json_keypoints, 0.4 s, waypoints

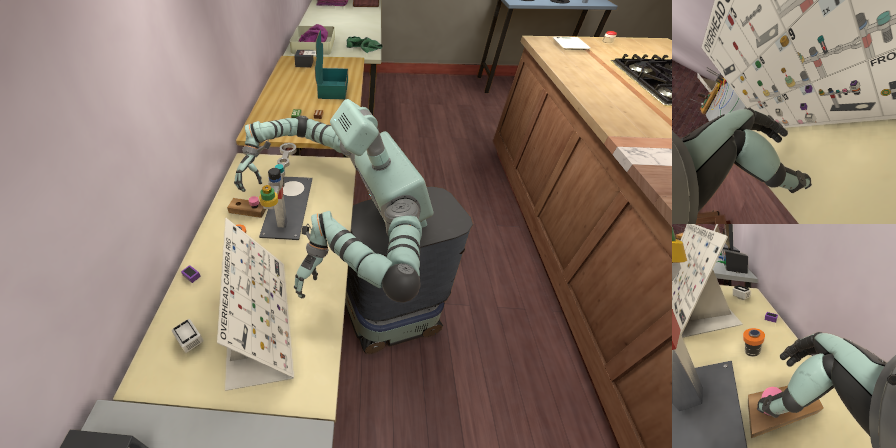R 580 -197 899, -18 47 -87, 94 35 0, 59, tips 12 4 104, 18 75 106, 3 75 105. L 476 297 859, -6 5 -100, -77 -63 1, 59, tips 13 -3 105, 18 -75 105, 3 -75 106. Base. Camera 571 947 1762, -20 -68 -70, -96 29 -1
{"right": {"points": [601.1, -252.9, 1002.9, 542.9, -210.6, 899.1, 617.0, -182.5, 899.2], "thumb": [12.3, 3.6, 104.3], "index": [18.2, 75.5, 105.6], "middle": [3.0, 75.4, 105.2]}, "left": {"points": [482.8, 290.6, 979.1, 445.6, 271.9, 859.9, 506.8, 322.1, 859.1], "thumb": [12.9, -3.4, 104.7], "index": [17.5, -75.0, 105.5], "middle": [3.4, -75.3, 105.7]}, "base": [0.0, 0.0, 0.000]}

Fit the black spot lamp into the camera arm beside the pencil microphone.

{"right": {"points": [606.7, -255.8, 955.6, 547.1, -215.0, 851.8, 620.7, -185.0, 851.9], "thumb": [12.3, 3.4, 104.2], "index": [18.2, 75.7, 105.6], "middle": [3.1, 75.6, 105.2]}, "left": {"points": [482.8, 290.6, 979.2, 445.4, 271.8, 860.0, 506.9, 322.2, 859.2], "thumb": [12.9, -3.5, 104.7], "index": [17.5, -75.2, 105.5], "middle": [3.5, -75.5, 105.7]}}
